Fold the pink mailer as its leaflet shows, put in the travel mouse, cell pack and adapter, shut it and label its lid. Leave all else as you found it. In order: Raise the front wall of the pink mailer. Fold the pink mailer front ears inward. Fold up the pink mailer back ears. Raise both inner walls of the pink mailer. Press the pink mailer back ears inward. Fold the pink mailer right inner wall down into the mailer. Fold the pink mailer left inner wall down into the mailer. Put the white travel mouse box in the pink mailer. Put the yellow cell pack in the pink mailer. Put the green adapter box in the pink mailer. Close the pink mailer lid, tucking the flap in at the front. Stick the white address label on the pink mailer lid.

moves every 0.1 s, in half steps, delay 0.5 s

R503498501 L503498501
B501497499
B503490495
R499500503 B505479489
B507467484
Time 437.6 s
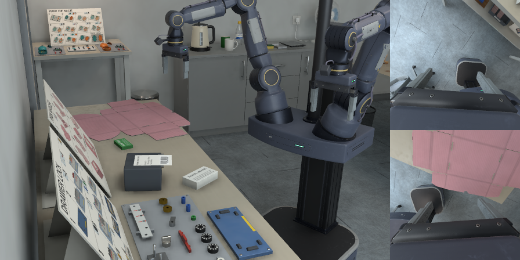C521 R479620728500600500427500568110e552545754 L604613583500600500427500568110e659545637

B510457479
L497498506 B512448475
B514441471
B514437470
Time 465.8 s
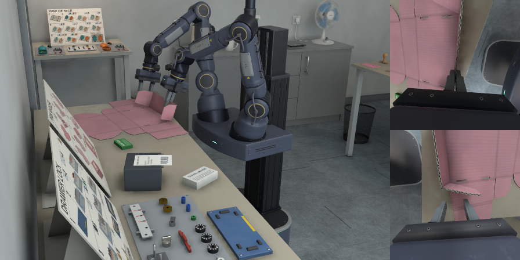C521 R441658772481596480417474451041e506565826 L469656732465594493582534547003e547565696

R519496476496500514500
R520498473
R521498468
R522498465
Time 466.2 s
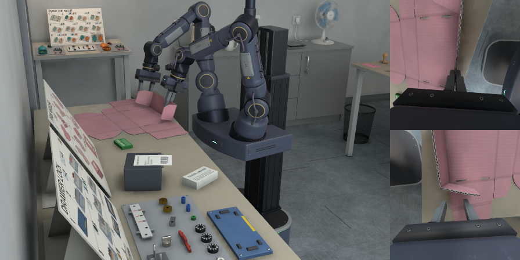C521 R441658771480596479417472452041e507565826 L469655732465594494582533547003e547565696

R524498464
R523500467
R521500472
R522502479
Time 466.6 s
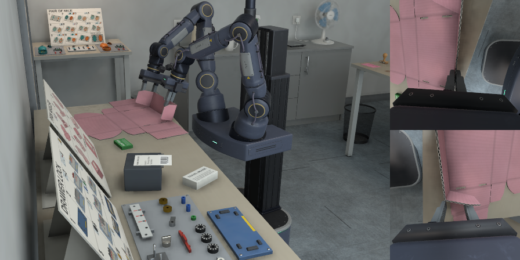C521 R444658766474594478419466452041e509565826 L469655732465594494582534547003e547565696

R521502488
R517502493498500501485
R512502498
R510502501
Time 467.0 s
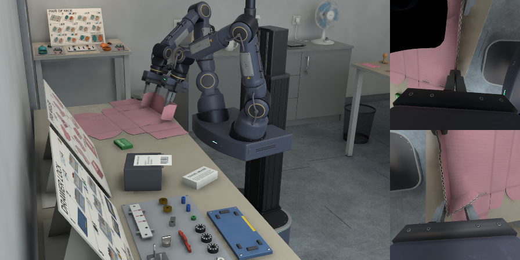C521 R448658759474594478419466452041e506565827 L469655732465594494582534547003e547565696

hold
hold
hold
R501500502502500499474
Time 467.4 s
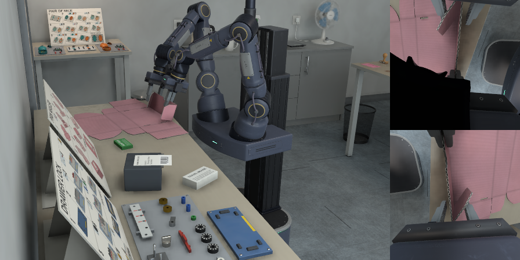C521 R452659757474594477419466453041e506565827 L469655732465594494582534547003e547565696

hold
hold
R503498501
hold
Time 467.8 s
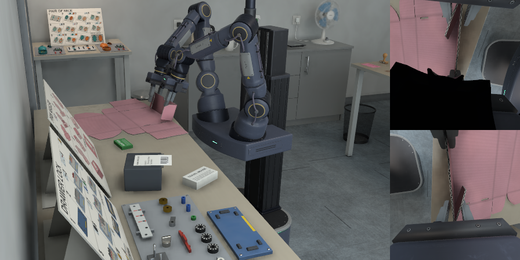C521 R452659757474594477419466452026e506565827 L469655732465594494582533547003e547565696

hold
hold
R502498499500498500500
hold
hold
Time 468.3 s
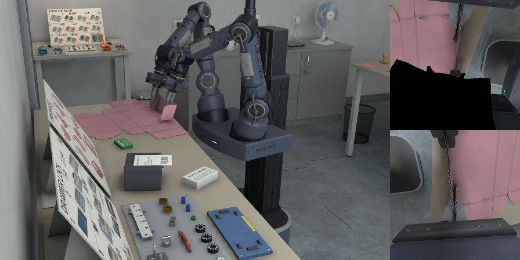C521 R452659757474594478419466453007e506565827 L469655732466594494582533547003e547565696

L502500499500500500521
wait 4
L503500501
L503496501
L508480502
L513462507499498498500
L517452507
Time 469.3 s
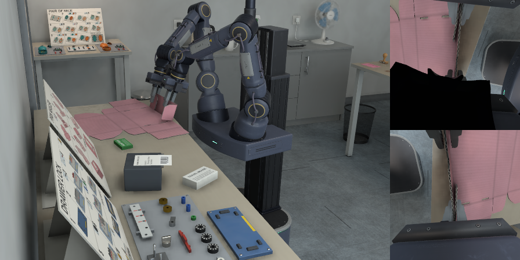C521 R452659757474594477419466452007e506565827 L469656732466594494582533547024e547565696

L518454504497498499504
L524456482
L532462459499500498507
L537472439499498498500
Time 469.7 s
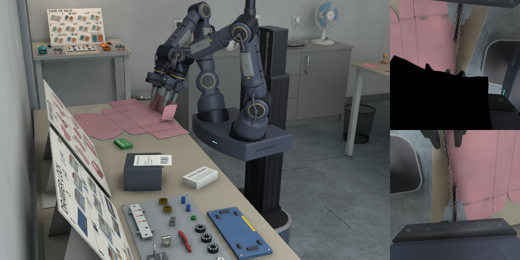C521 R452659757474594477419466452007e506565827 L470655732466594494582533547024e548565696

L538484431497498499504
L537492430
L534498429499500498503
L526512431499500498500
